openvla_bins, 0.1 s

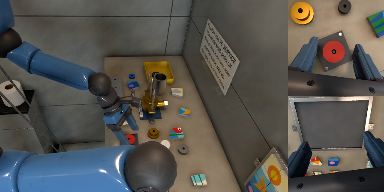R -4 265 482, -6 72 69, -29 -68 68, 94. L -51 139 821, 40 79 47, -41 61 -68, 63. Base. Camera 722, 6 -72 -69

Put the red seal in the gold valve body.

128 128 128 128 128 128 255 127 131 131 128 128 128 171 128 128 128
